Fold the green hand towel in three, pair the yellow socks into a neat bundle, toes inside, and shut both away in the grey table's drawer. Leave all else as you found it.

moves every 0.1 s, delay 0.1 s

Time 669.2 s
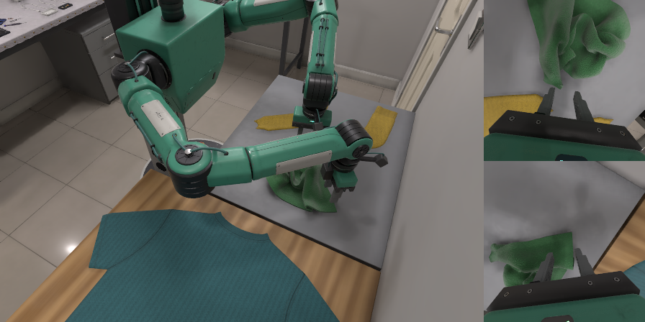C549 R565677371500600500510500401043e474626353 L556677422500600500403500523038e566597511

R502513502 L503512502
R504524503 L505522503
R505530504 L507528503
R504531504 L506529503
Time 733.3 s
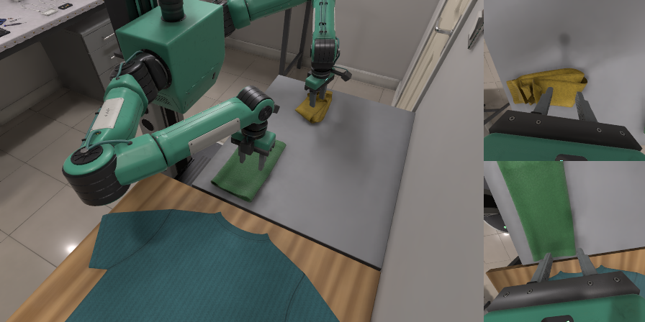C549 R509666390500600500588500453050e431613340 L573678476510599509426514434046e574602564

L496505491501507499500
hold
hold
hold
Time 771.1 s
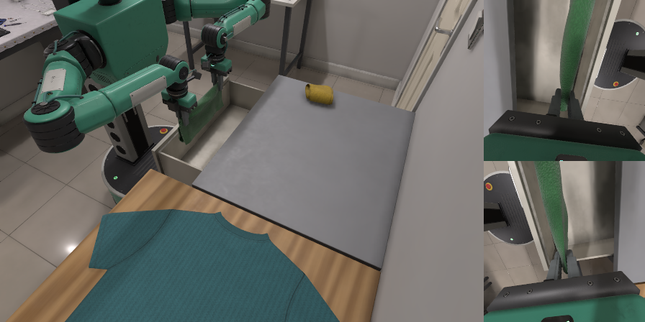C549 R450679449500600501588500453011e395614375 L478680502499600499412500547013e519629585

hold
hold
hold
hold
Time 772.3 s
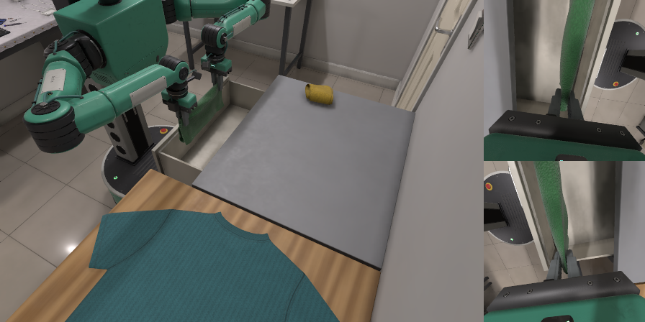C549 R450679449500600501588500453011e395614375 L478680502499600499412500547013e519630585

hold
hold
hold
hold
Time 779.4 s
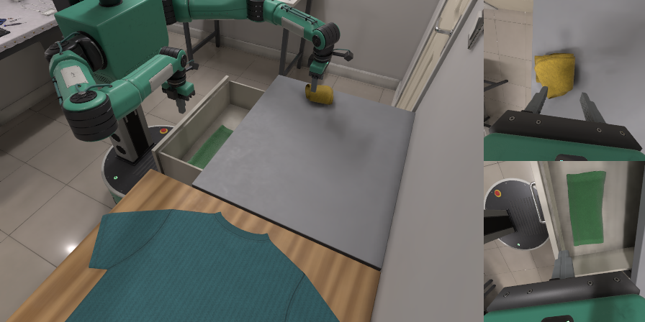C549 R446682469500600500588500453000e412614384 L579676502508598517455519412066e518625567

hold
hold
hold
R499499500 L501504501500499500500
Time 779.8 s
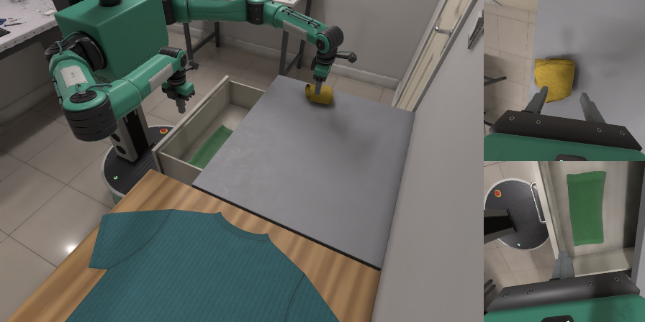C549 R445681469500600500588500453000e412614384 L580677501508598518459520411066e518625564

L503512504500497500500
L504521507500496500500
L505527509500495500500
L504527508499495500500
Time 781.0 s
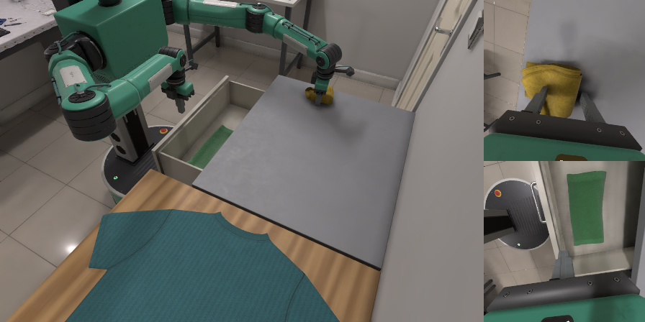C549 R445681469500600500588500453000e412614384 L583693504507598518467520408066e518634563

L500504504
L501503507
L502503509
L502502509
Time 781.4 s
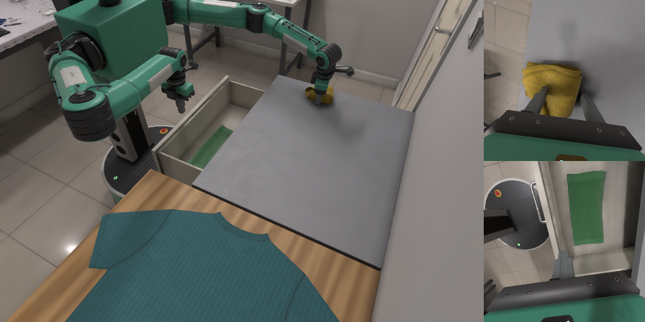C549 R445681469500600500588500453000e412614384 L583693505507598519467520408066e518634564

L501501508499500500496
L502501508
L502501508500500500496
L501501508
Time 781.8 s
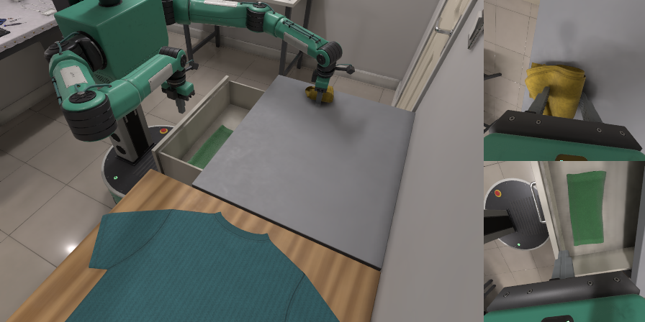C549 R445681469500600500588500453000e412614384 L585693508507598518467520408058e518634567

L501502508500500501496
L501502507
L500501504499500500496
hold
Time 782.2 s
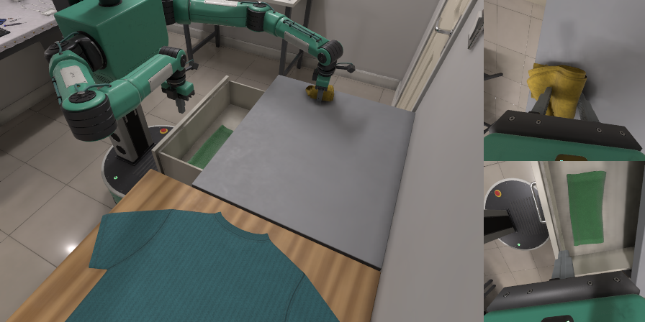C549 R445681469500600500588500453000e412614384 L586693510507598519467520408050e518634568

L499503501499500500496
L499503501
L499502501500500501496
hold
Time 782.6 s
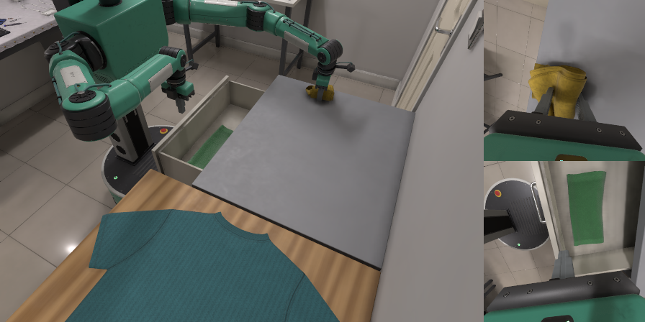C549 R445681469500600500588500453000e412614384 L586693511507598518467520408044e519635569

L499503500499500500496
L499503500499500500500
L498503500499500501496
hold
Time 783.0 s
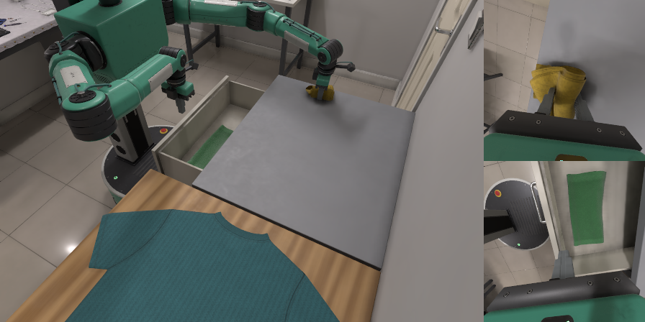C549 R445681469500600500588500453000e412614384 L586693511507598518467520408037e519635569

L498503499500501500496
hold
L498503500499500500496
L499503500499500501500
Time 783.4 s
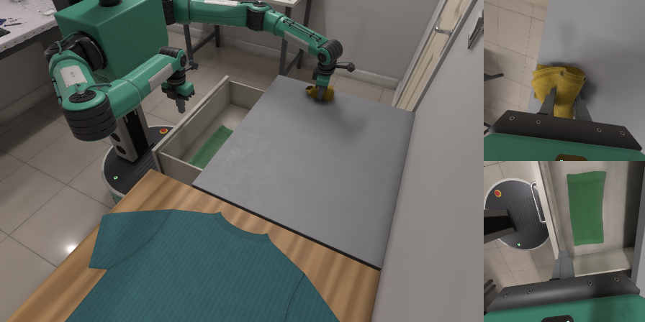C549 R445681469500600500588500453000e412614384 L586693511508598519467520408033e519634569

L499503500499500501496
hold
L498503500499500500496
hold
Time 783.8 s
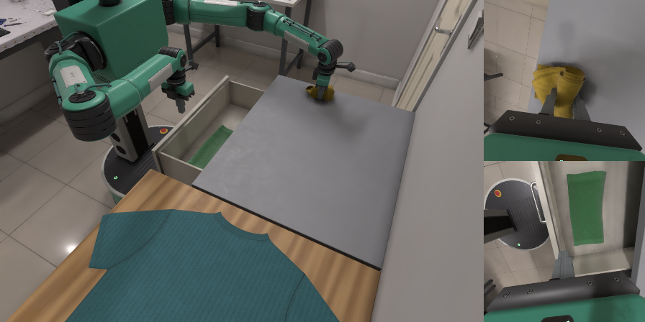C549 R445681469500600500588500453000e412614384 L586693511507598519467520408030e519634569

L499503500500500501496
hold
L498503500500500500496
L498503500499500500505
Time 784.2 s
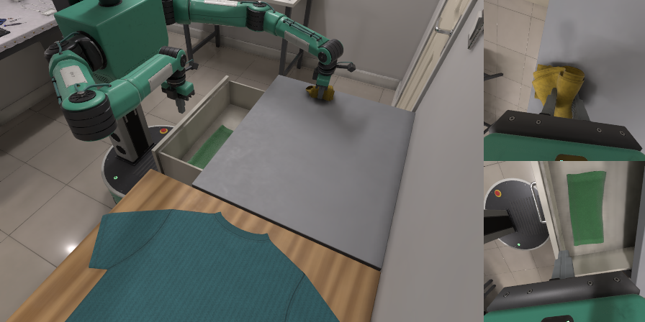C549 R445681469500600500588500453000e412614384 L586693511507598519467520408028e519634568

hold
L499504500499500501505
hold
L498504500500500500505
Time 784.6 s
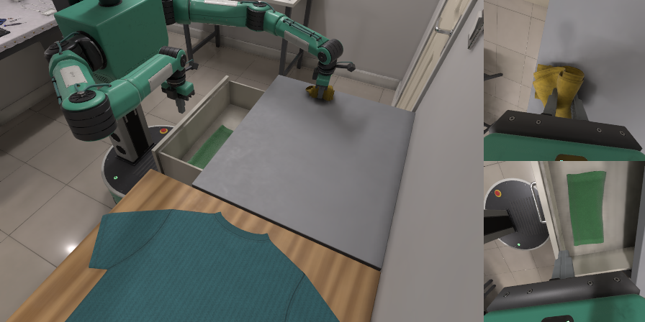C549 R445681469500600500588500453000e412614384 L586693511507598518467520408024e519634569

hold
hold
L499503500499500501505
hold
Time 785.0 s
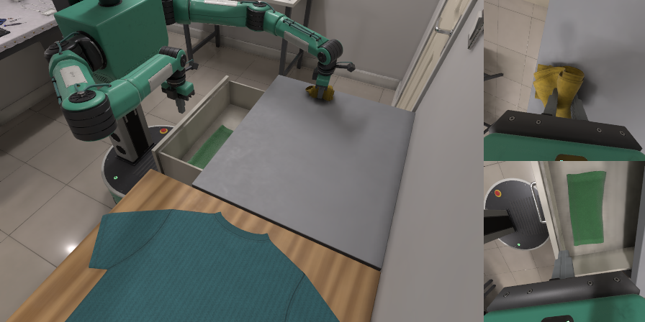C549 R445681469500600500588500453000e412614384 L586693511507598519467520408022e519634569

hold
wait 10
L499491503
L498481505500501500500
L494466507499503500505
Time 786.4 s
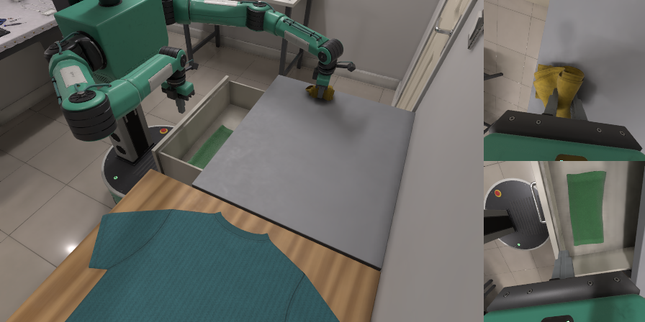C549 R445681469500600500588500453000e412614384 L586692511507598519467520408021e519634569

L487455506499506501500
L475452504499515502505
L464459499500525503500e499482525
L456470497500529504500e498487526
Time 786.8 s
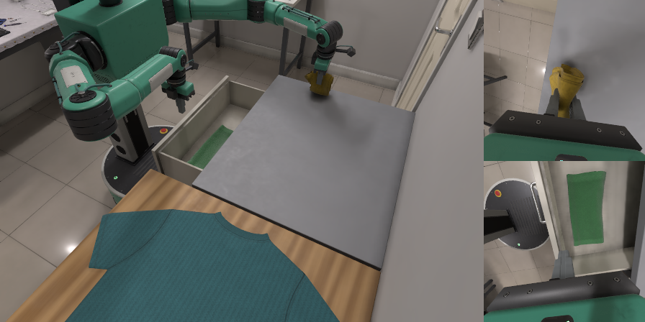C549 R445681469500600500588500453000e412613384 L581676513508598516457518412018e519628577

L450478496499529504500e498494525
L446487498499530504505e498499525
L444491499499532504500e497499525
L443497499499532505500
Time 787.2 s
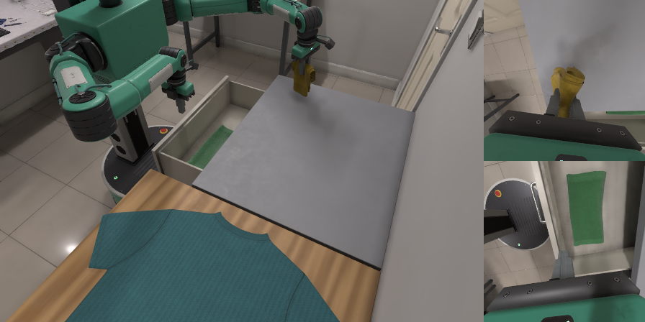C549 R445681469500600500588500453000e412614384 L562666512509599511424515437018e518624589

L443500499499530505500
L443501500500530504500
L443501500499530504500
L444505501499531505500
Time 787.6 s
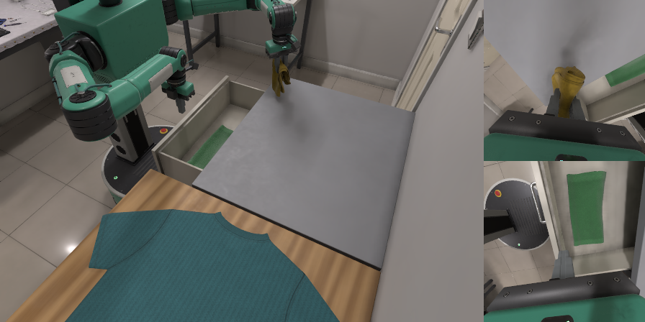C549 R445681469500600500588500453000e412614384 L538665512508599506404509475017e517625598

L446512503499533505500e498508509
L451522505499534505500e498511511
L459530506499532505500e497515511
L471531506499525504500
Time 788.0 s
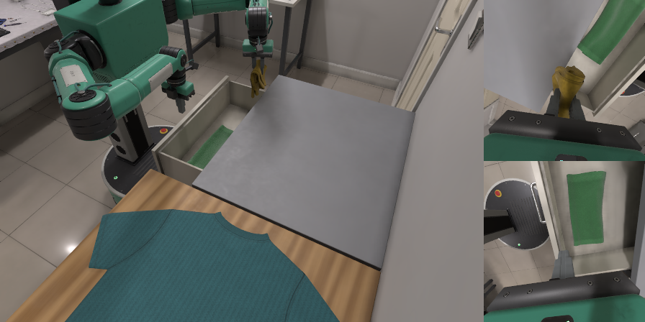C549 R445681469500600500588500453000e412613384 L517670513504600502402504521017e516628603

L482524505499518502500
L491514504500510501500
hold
hold
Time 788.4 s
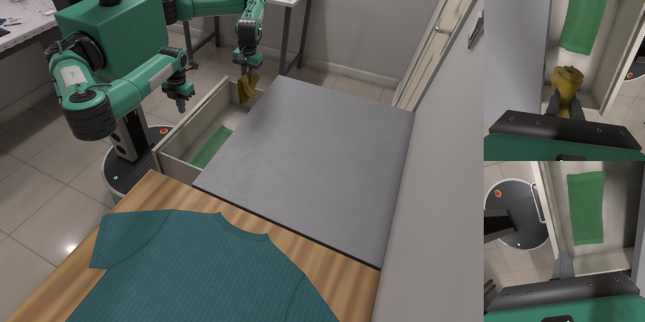C549 R445681469500600500588500453000e412613384 L508680515501600500412500547017e515634607

hold
hold
L499499500
hold
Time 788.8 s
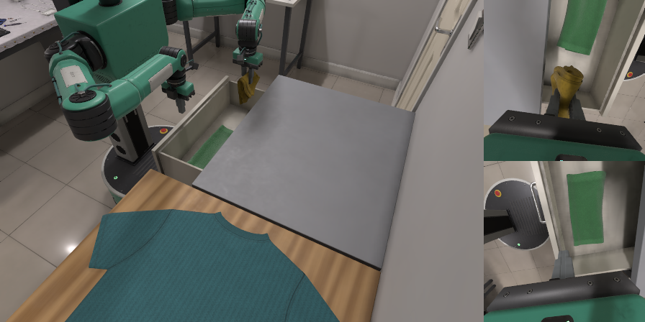C549 R445681469500600500588500453000e412613384 L508680515500600500412500547017e515634607

hold
hold
hold
hold
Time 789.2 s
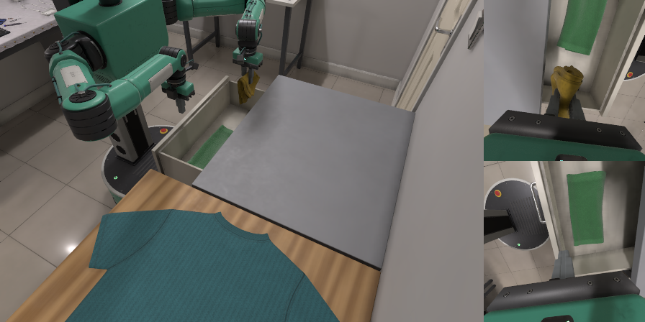C549 R445681469500600500588500453000e412613384 L508680515500600500412500547017e515634607

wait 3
L499501500
L499509500500501496500
L500520501501501492500
L500534502502501486500
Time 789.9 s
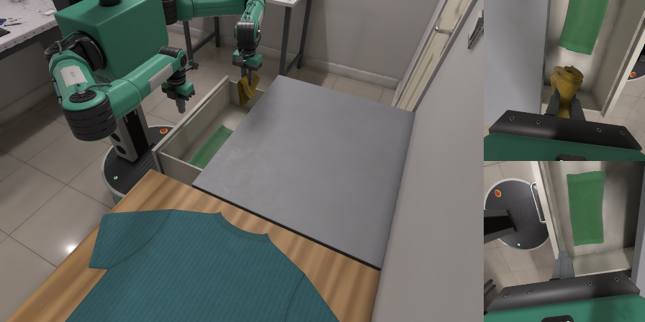C549 R445681469500600500588500453000e412613384 L508683515504600501412503547017e515634607

L501545502502501482500
L501547501502502483500
L500545502501501488500
L498544503501501493500e498520495
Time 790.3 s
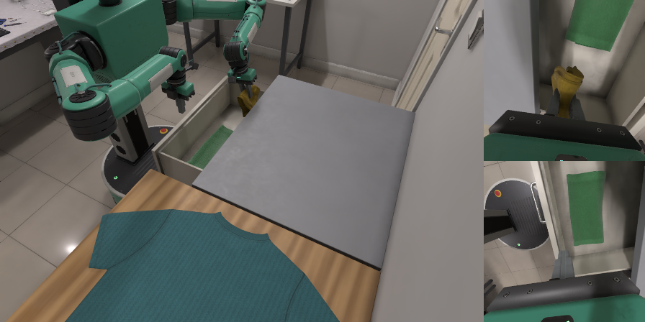C549 R445681469500600500588500453000e412614384 L509701516526597504416521549017e515641604

L496541503e498517498
L492537505502499503500e498516498
L488532507504498508500e498515498
L483528509505498511500e497515498
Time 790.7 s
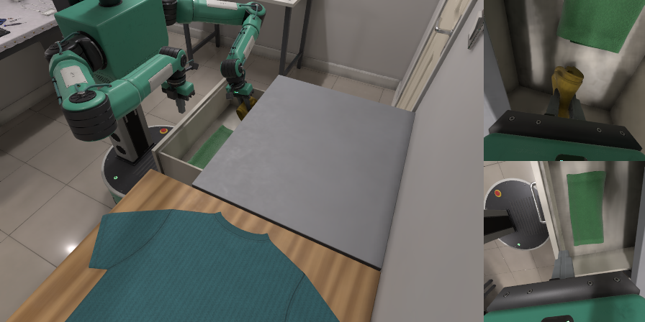C549 R445681469500600500588500453000e412614384 L506718518526596506415520549017e514649603

L481526510505498511500e497513498
L480523510506498512500
L480521510507498513500
L481517509507498513500
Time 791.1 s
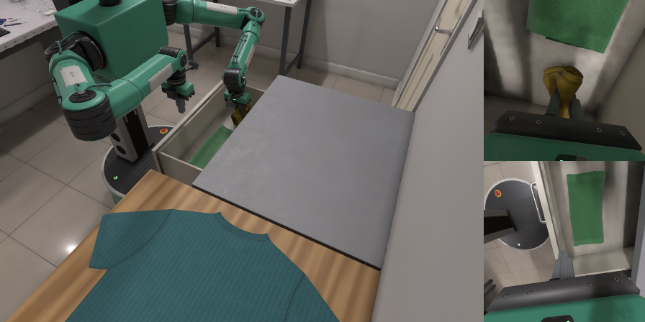C549 R445681469500600500588500453000e412613384 L499729522509598515412501547017e513654602

L483514509506498511510
L488508507504498507500
L491502505501499503521
L492499504
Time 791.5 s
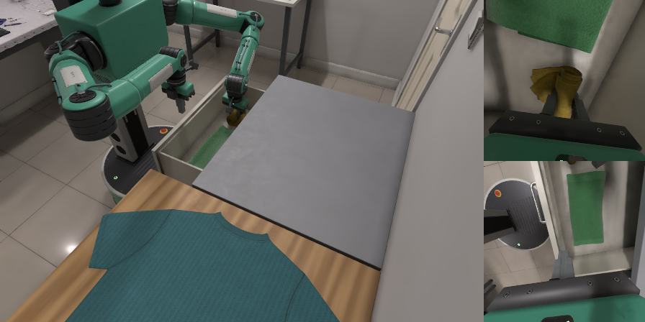C549 R445681469500600500588500453000e412614384 L493735526496597522411486544037e512658601

L492498504500500500519
L492499504
L493499503
L495499502
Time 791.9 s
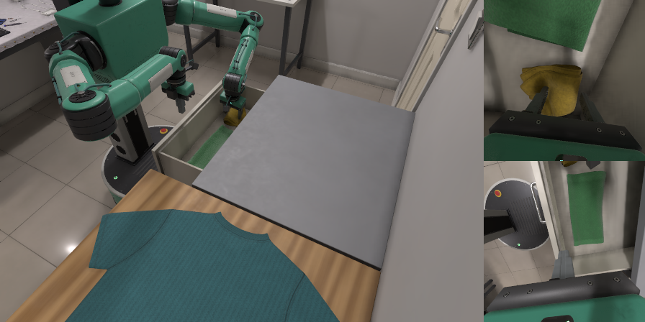C549 R445681469500600500588500453000e412614384 L490734527496597522411486544064e512658602

hold
hold
hold
hold
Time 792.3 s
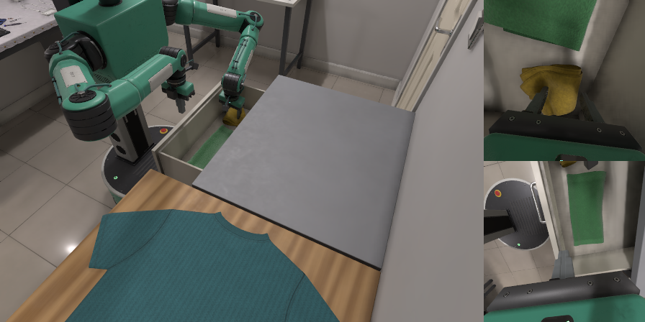C549 R445681469500600500588500453000e412614384 L489734527496597522411486544064e512659603

hold
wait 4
L501489499
L503477497
L505463495498500499500
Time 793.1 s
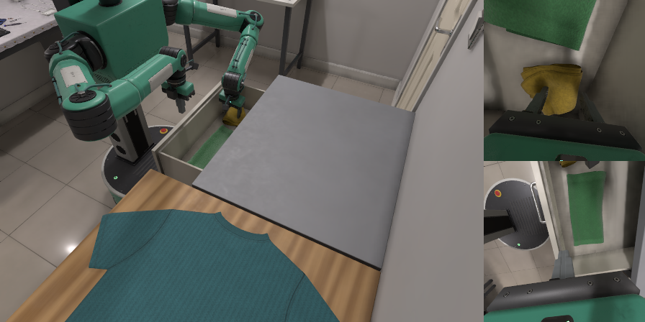C549 R445681469500600500588500453000e412614384 L490731527496597522411486544064e512658603

L506454493496501499500e505477503
L508448491492501498500e504473510
L510447490488501497500
L512448491487501497500
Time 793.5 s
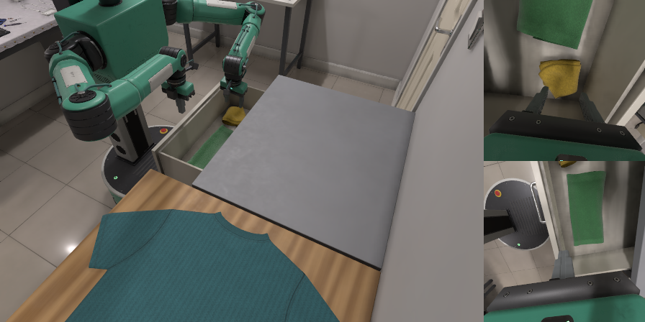C549 R445681469500600500588500453000e412614384 L493712523498599513412492546064e514649605

L515449494489501498500
L519450497493500499500
L521452500
L523453502
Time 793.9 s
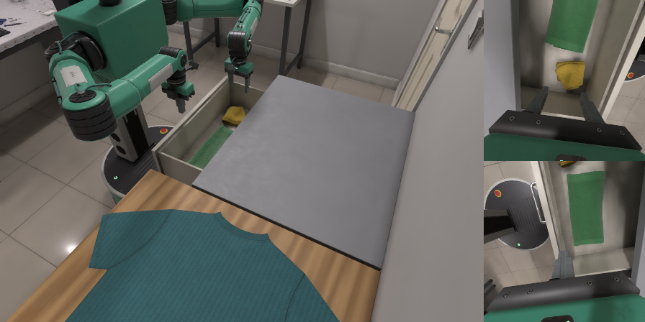C549 R445681469500600500588500453000e412614384 L500691521501600500412501547064e513640612

L523454502e501478501
L519463502e501481499
L514473502
L507486501
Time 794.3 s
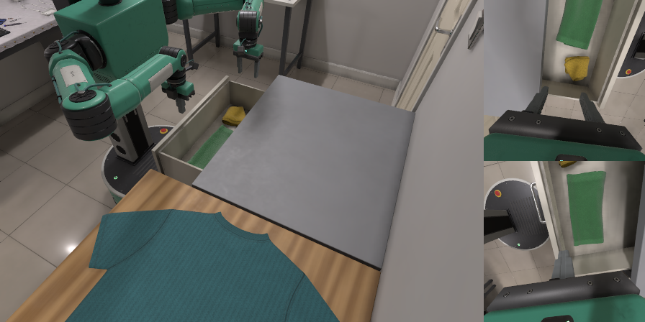C549 R445682469500600500588500453000e412613384 L509675522500600500412500547064e513631613

hold
hold
hold
hold
R497501510
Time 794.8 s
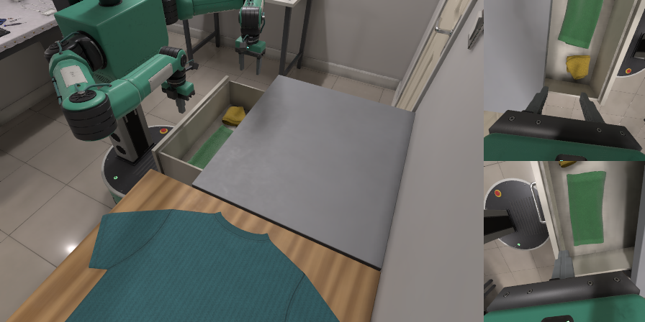C549 R445681469500600500588500453000e412613384 L511672522500600500412500547064e513630613

R495503522
R492506537
R490508547
R490512550
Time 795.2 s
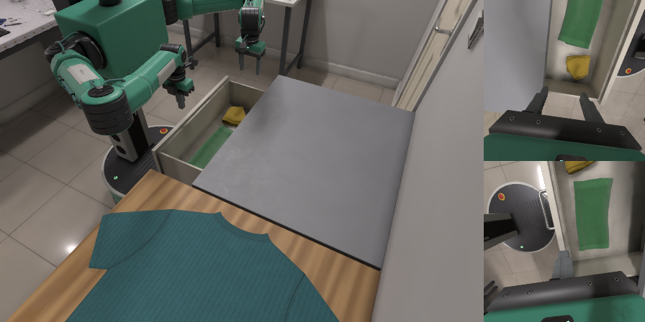C549 R443683480500600500588500453000e421614389 L511672522500600500412500547064e513630613

R490519547499500499500
R494531535498500496500e536514540
R498542522496500492500
R503543510496500491500
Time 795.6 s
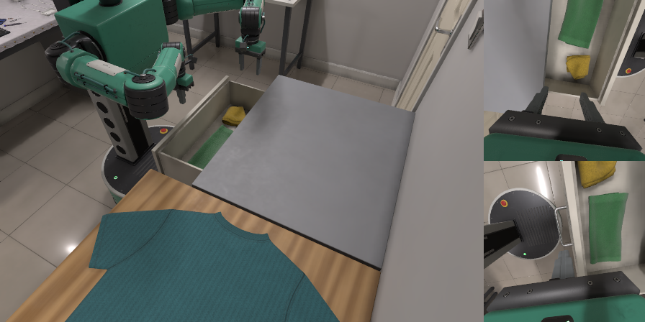C549 R441694497503600498588496453000e439618407 L511672522500600500412500547064e513630613

R507537502496500491500
R514523495496500490500
R519509490496500490500
R522501488496500493500
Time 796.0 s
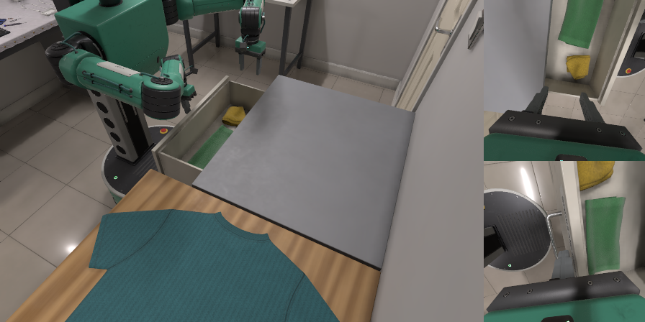C549 R446707498517598491587481454000e446625415 L511672522500600500412500547064e513630613

R525500485497500495500
R533499481e490490486
R539499478499501498500e489489485
R543500476
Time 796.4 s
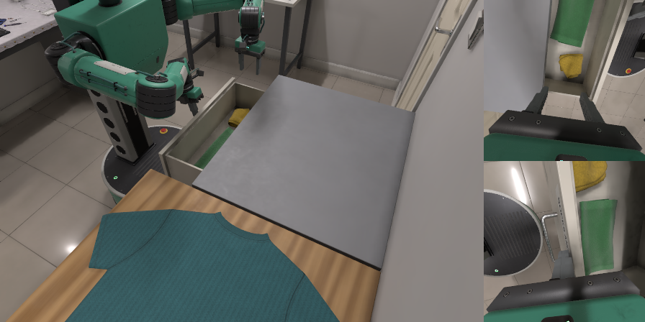C549 R456707492521597489586476455000e444623413 L510672522500600500412501547064e513630613

R544500476
R544500476
R544500476
R545500475
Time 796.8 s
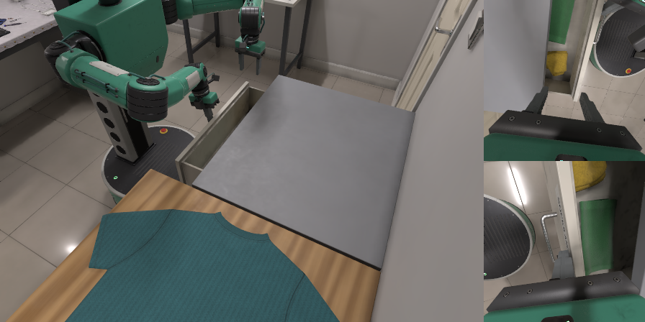C549 R472707484522597488586475455000e440621407 L510672522500600500412501547064e513630613

R544500475e495498494
R544500476e497500496
R542500476e498502497
R537500479e499502498
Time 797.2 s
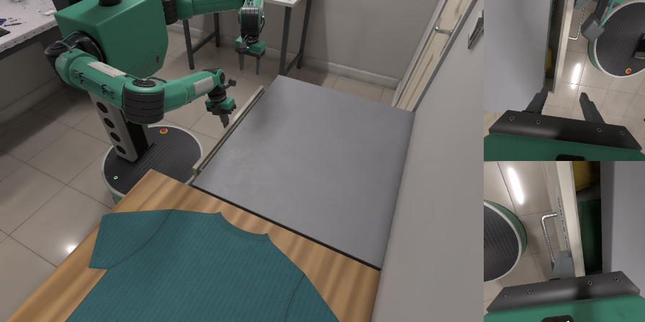C549 R489707475522597488586475455000e438620405 L511672522501600500412501547064e513630613

R529500483e500500500
R517500489
hold
hold
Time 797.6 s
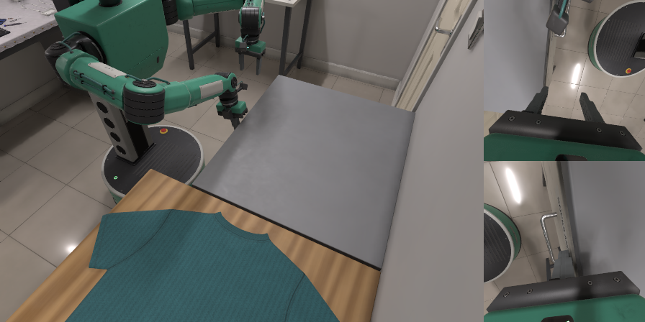C549 R498707470522597488586475455000e438621405 L511672522500600500412501547064e513630613

hold
R502500497500501499500
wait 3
R503500496
R504500496
R505500496
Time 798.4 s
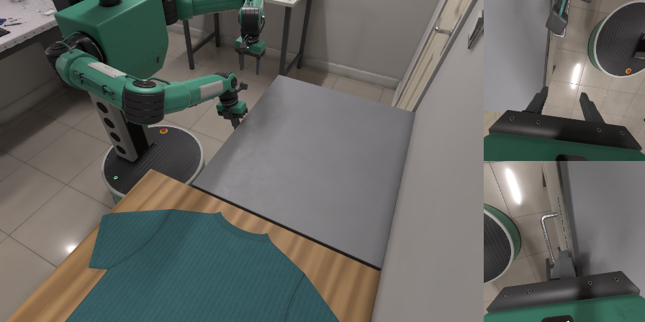C549 R498707470522597488586475455000e438621405 L511672522500600500412501547064e513630613

R505500495
R505500495
R505500495
R505500495
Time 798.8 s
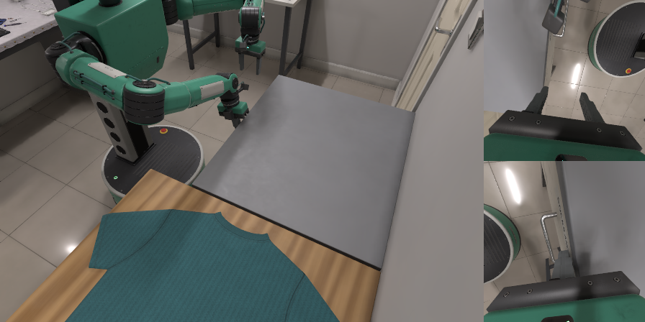C549 R499707469522597488586475455000e438621405 L511672522500600500412501547064e513630613

R506500495
R507500494
R508500494
R509500493
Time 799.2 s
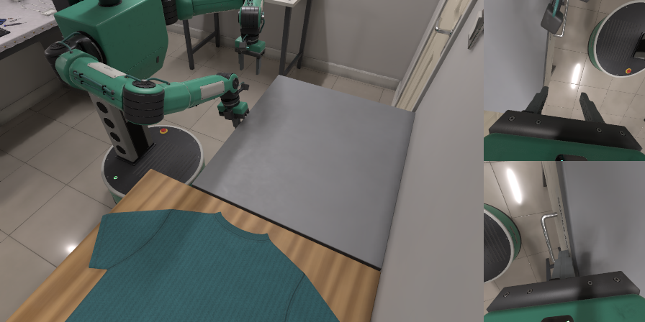C549 R499707469521597489586476455000e438621405 L510672522501600500412501547064e513630613

R500500499500500499500
hold
hold
R500499499499501498500
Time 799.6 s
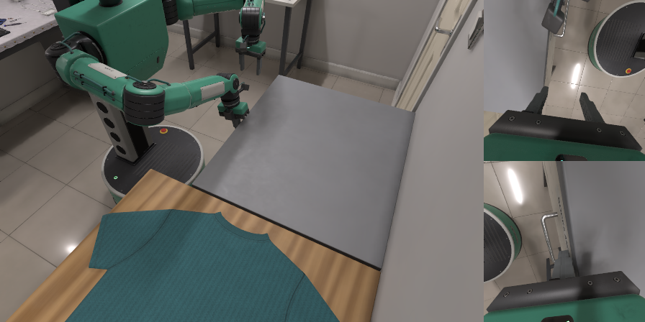C549 R499707469521597489586477455000e438621404 L511673522500600500412500547064e513630613

hold
hold
R492496500
R483492502500500499510
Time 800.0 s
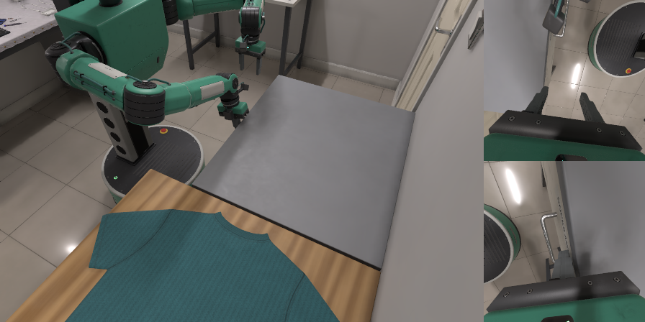C549 R499707469522597488585475454000e438621404 L511672522500600500412500547064e513630613

R472484502501500501509
R465475499502500503518
R464468494503500506500
R467464489503500508517
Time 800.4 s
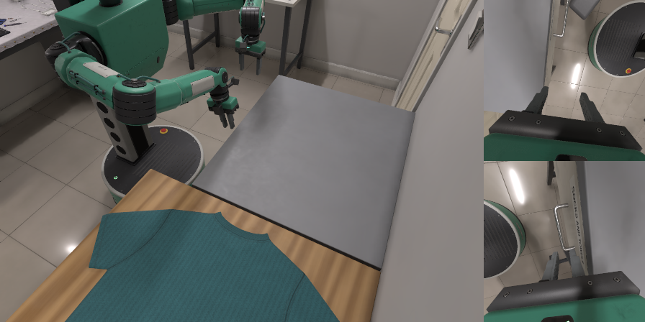C549 R487700469520598490586478454023e433617400 L511672522500600500412500547064e513630613

R470462486504500509500e475480481
R470461486504500509514e473480481
R470462487505500508500e472483482
R471464487504500508507
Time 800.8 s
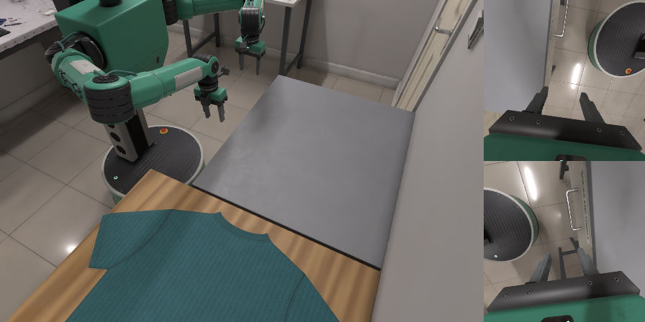C549 R475685464508600495588490453053e423609392 L511672522500600500412500547064e513630613

R477470489503500507500
R483479493502500505500
R491489496
R496496499501500501500
